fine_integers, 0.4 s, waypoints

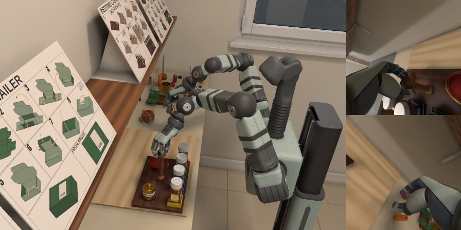R 462 -266 180, 0 0 -100, 99 -12 0, 14, tips 13 21 104, 13 58 105, 5 37 62, -8 34 55. L 468 71 163, -1 0 -100, -66 -76 0, 35, tips 13 -15 105, 20 -63 105, 5 -62 106, -9 -34 55. Base. Camera 321 1165 977, 9 -86 -51, -99 -14 6
46201,-26591,18014,-23473,-20852,12,1402,1285,2068,10432,1280,5807,10534,525,3654,6192,-811,3358,5516,46792,7106,16292,-29423,10992,117,3468,1266,-1525,10485,2014,-6291,10534,543,-6215,10572,-872,-3352,5515,0,0,0

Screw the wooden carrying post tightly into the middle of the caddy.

46170,-26569,18040,-23411,-20988,61,1400,1275,2092,10429,1262,5832,10535,517,3590,6148,-809,3358,5526,46781,7196,16282,-30011,9252,160,1460,1257,-1631,10480,2016,-5500,10537,544,-5904,10486,-873,-3351,5525,12,-8,4
